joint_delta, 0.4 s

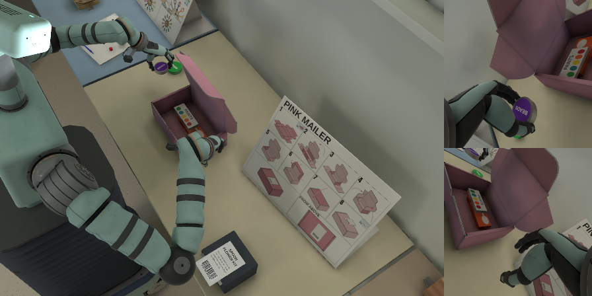R joints 31 57 -25 127 74 -90 58, 449 -205 125, 2 1 -100, 91 41 2, 50, tips 13 8 105, 18 71 105, 4 70 105. L joints 34 51 -24 117 70 -89 54, 500 211 117, 4 -1 -100, -94 35 -4, 43, tips 13 -10 105, 18 -67 105, 3 -65 105. Torso joints 249. Base. Camera 98 -805 1207, 30 47 -83, 84 -54 0

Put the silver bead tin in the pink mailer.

R502499498500499497504500t500500500m500501500 L538419406572442382675485t503467491i499521495m500513497 B500500500
